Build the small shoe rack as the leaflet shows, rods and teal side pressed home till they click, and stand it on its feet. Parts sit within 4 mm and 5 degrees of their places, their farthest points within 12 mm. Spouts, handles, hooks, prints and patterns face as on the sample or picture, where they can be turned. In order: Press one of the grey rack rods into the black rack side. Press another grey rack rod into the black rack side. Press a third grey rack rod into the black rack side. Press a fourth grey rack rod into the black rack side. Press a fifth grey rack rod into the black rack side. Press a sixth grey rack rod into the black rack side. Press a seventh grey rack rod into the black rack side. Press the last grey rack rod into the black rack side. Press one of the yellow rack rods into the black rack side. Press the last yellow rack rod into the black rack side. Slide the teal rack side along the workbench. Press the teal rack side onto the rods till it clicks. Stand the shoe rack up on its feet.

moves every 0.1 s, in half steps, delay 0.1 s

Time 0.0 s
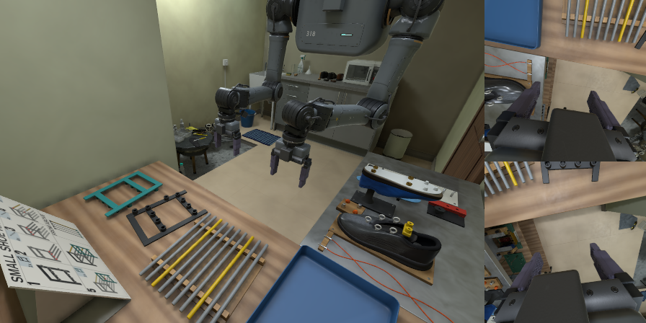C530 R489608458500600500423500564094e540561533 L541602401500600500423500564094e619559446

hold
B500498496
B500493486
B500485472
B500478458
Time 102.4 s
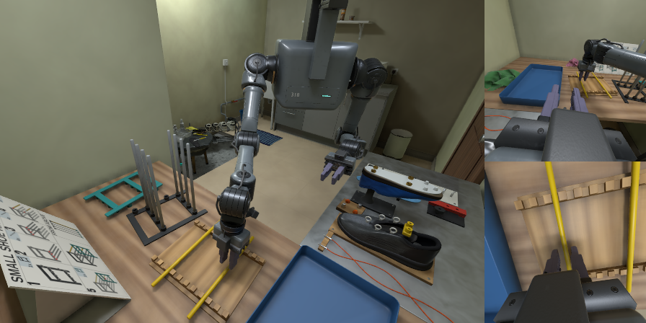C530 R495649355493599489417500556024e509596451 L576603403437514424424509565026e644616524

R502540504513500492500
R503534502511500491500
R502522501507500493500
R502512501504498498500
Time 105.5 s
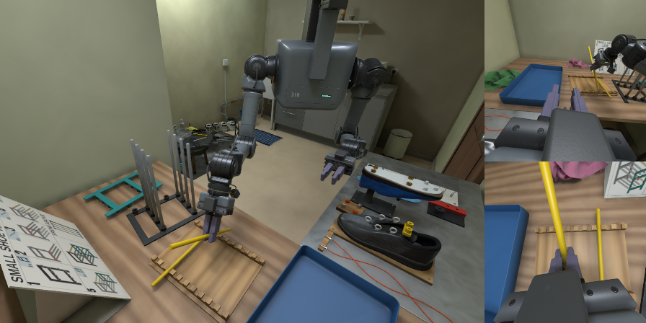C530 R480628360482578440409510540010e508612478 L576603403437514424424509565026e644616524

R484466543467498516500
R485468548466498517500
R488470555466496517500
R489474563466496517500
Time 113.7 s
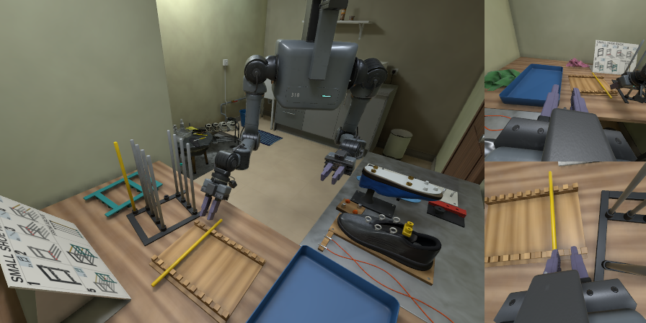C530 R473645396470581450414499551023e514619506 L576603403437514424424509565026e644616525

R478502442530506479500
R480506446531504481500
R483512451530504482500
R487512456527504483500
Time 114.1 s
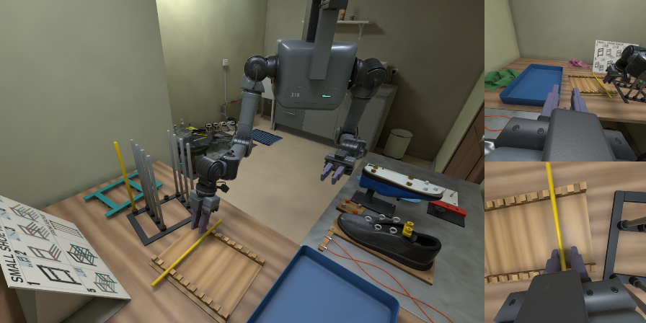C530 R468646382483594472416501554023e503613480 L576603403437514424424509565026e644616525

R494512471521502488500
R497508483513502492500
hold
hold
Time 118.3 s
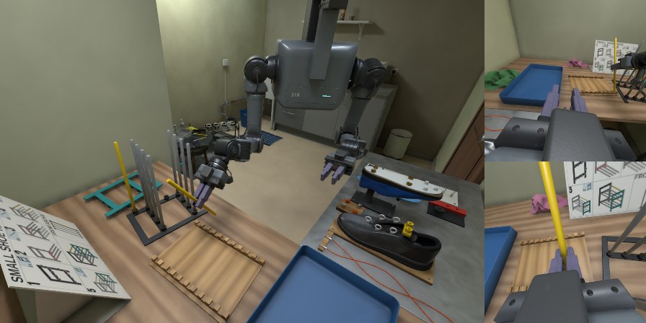C530 R468619386458554427414503551010e519619502 L576603403437514424424509565026e644616524

R511480584472502522500
R508482592472502522500
R498484599475500521500
R487486601477498518500
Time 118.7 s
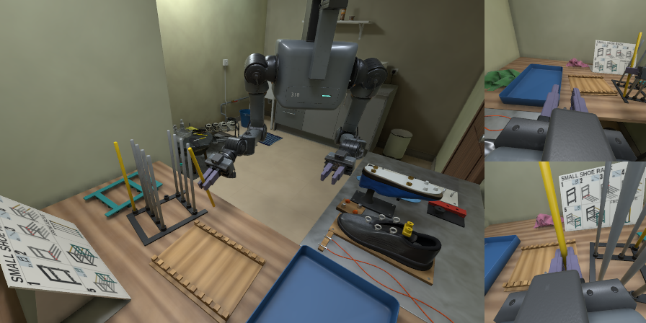C530 R470614406450529419415500552010e526616530 L576603403437514424424509565026e644616524

R473488599480498515500
R461492595483498513500
R449496589487498511500
R438496583489496509500
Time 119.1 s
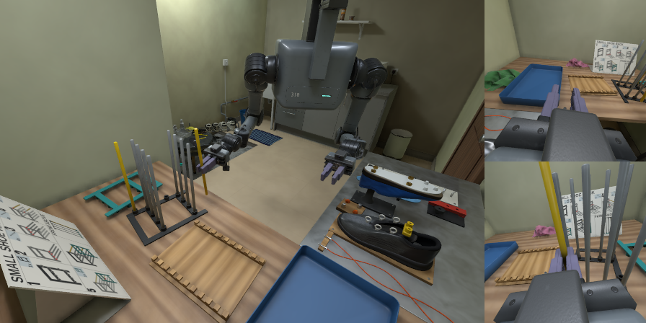C530 R464612428449512415414498551010e522603557 L576603403437514424424509565026e644616524

R430498578490496507500
R422498572491496506500
R416498563492496504500
R412496550493494503500
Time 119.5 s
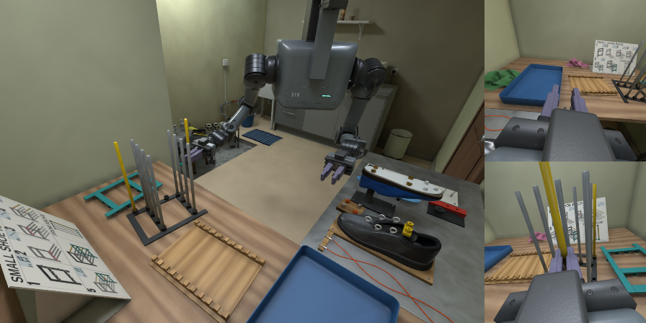C530 R447611445452503413412497548010e514591571 L576603403437514424424509565026e644616524

R411496528494490501500
R417500502496486499500
R434506465498484499500
R458512435500482497500e414512458
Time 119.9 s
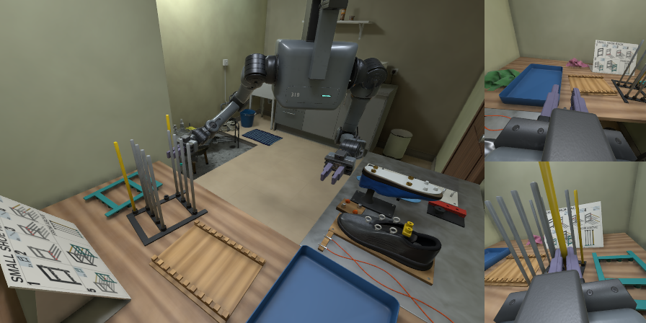C530 R428611448460499408408499540010e500587573 L576603403437514424424509565026e644616524

R476516431501486498500
R486520443501492498500
R493520465
R499516484
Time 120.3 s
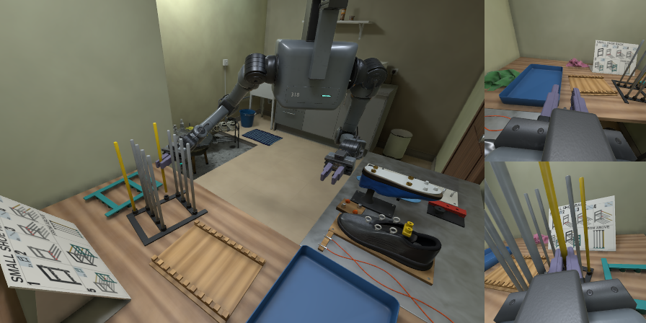C530 R423615435469499405405500531010e485590563 L575603402437514424424509565026e644616525

R500508497
hold
hold
hold
R500506500
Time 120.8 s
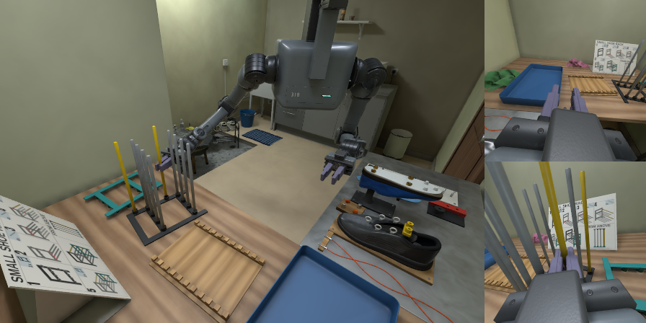C530 R423616434469500405405500531010e485592561 L576603403437514424424509565026e644616525

R500514500
R500520500
R500526500
R502528501
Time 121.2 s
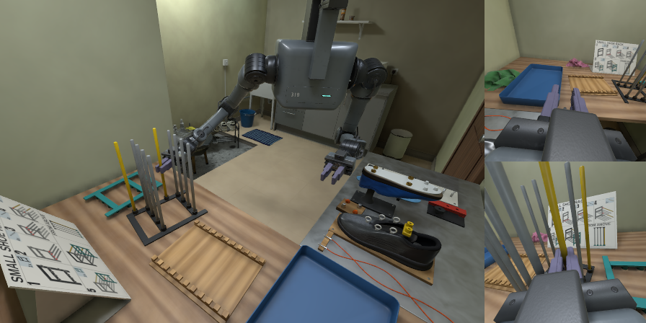C530 R423619434468500405405500532010e485593560 L576603403437514424424509565026e644616525

R503528502
R505522503
R505526506
R508526506
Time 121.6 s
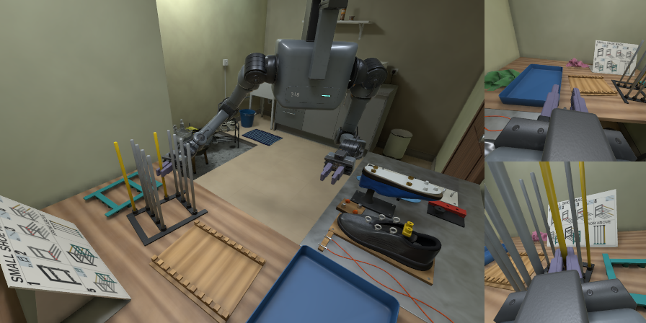C530 R423623434469498405405500531010e486594559 L575603402437514424424509565026e644616525

R507520505
hold
hold
R503508502504500498510
R503502500504500498516
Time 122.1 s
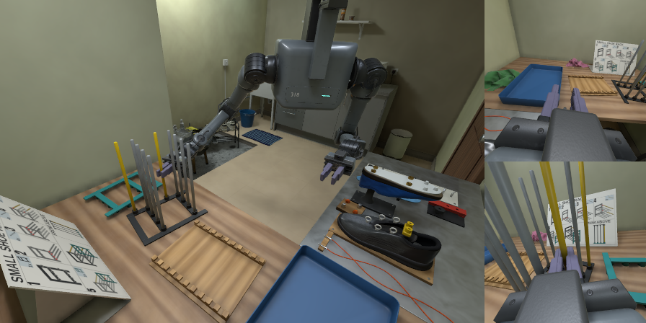C530 R423624434468498405405500532010e486595559 L575603402437514424424509565026e644616525

R501500498
hold
hold
R500498503
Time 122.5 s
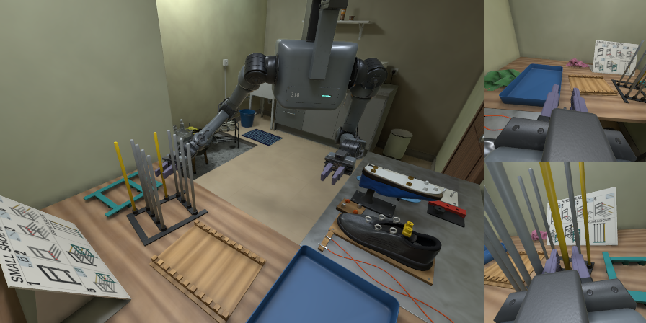C530 R423624434468499405405500532026e486595559 L576603403437514424424509565026e644616525

R505498513
R507496527
R509496543501502498500
R506494553502506497500
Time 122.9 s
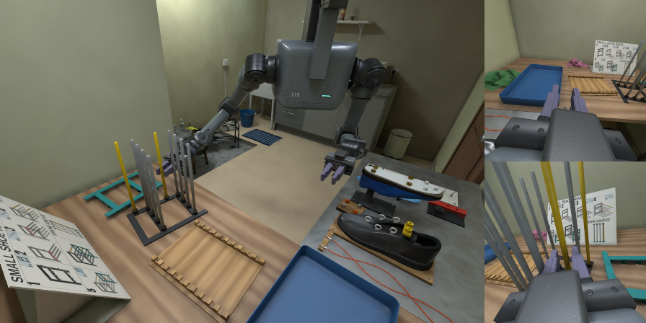C530 R424623437468500405405500532026e487593561 L576603402437514424424509565026e644616524

R488498548503514492500
R468506534504524488500
R456510520505530486500
R451514514506532485518
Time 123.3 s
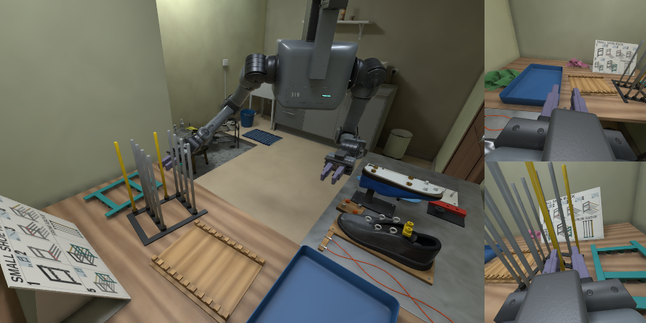C530 R421623447458504409409505542026e494591567 L576603403437514424424509565026e644616525

R450516511506532485500
R453516508506532485500
R455518505507534483500e505528469
R457520501506534482500
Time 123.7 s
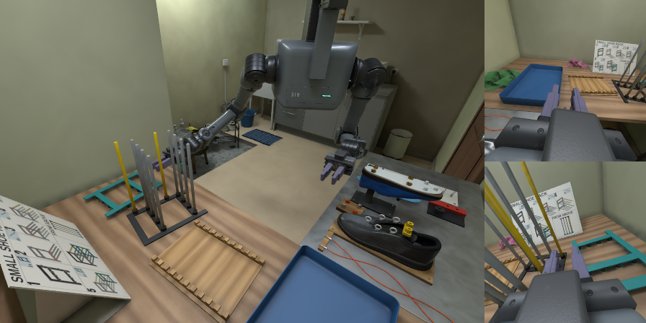C530 R410627449439514422423512563026e497597562 L576603403437514424424509565026e644616525

R458520500506534482500
R461520499508532481500
R463520500508532481500
R462518502507532480500
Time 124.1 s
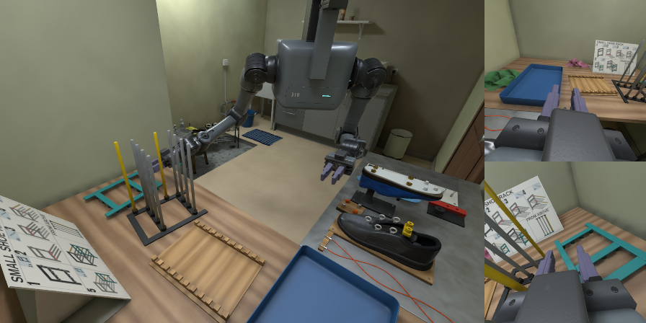C530 R401631449424528441444518581044e497604553 L576603403437514424424509565026e644616525

R464520502506530477500
R465520504506528477500
R464518509507528476500
R467518508506528475500
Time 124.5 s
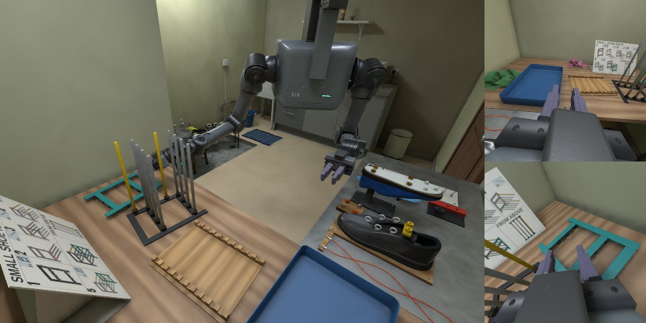C530 R393636450418543462467521592044e495609541 L576603402437514424424509565026e644616525

R469516509506528475500
R470516511507526473500
R473514510505526472500
R477512511503524472500
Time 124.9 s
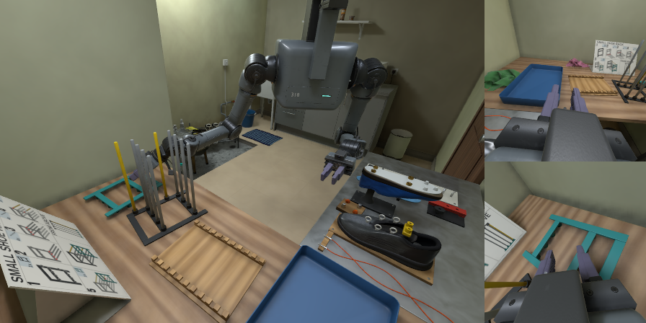C530 R386639452423561481492520598044e489611528 L576603403437514424424509565026e644616525

R480508510501522471500
R484508508502522470500
R486506510500522468500
R489504509499520467500
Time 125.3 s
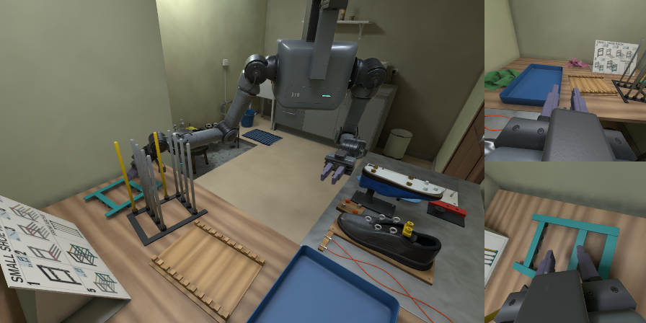C530 R381642454436577495514518598044e483611516 L576603403437514424424509565026e644616525

R491506509499518467500
R493506510499518467500
R493506510496518468500
R495508511495518469500
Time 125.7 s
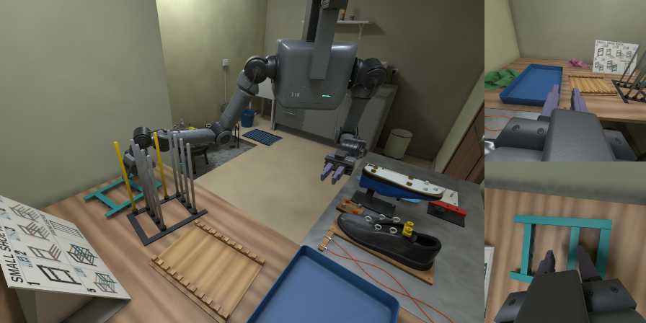C530 R379643456458591502532512594044e477608503 L576603403437514424424509565026e644616525

R497510510494518467500
R497510510494518467500
R496510509495516469500
R499510509495514472500
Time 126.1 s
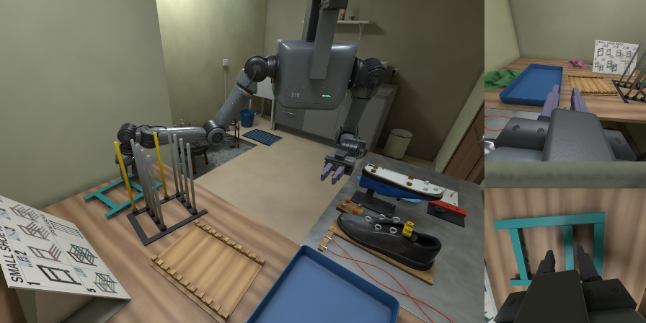C530 R378645458479598503545507589044e470602494 L576603403437514424424509565026e644616525

R503506507495512479500
R503502502498508486500
R502502501
hold
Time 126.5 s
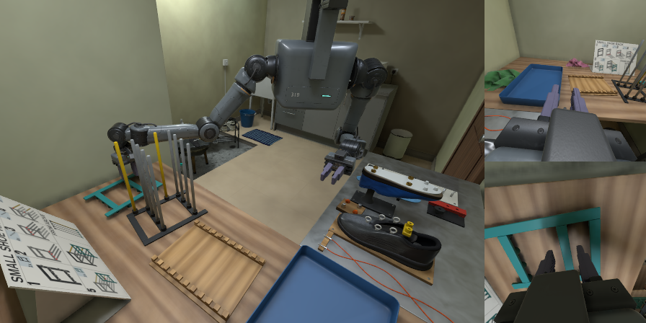C530 R378647460499600500555500583044e464597489 L576603403437514424424509565026e644616525

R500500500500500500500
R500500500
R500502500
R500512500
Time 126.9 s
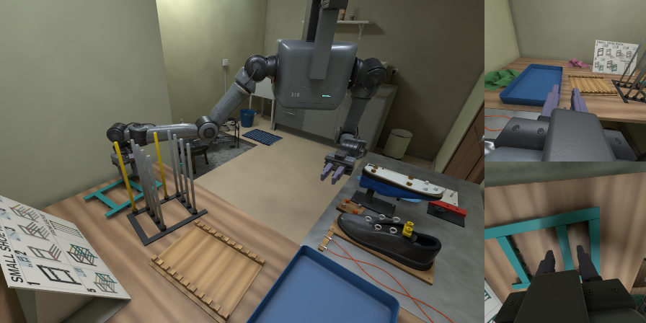C530 R378647460500600500556500583044e463596489 L576603403437514424424509565026e644616525

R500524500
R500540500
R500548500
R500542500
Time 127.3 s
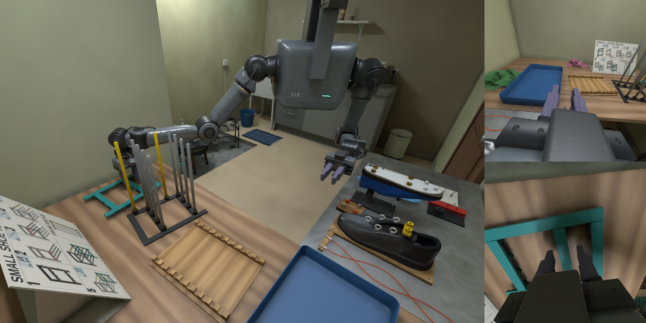C530 R378654460500600500556500583044e464596489 L576603403437514424424509565026e644616525

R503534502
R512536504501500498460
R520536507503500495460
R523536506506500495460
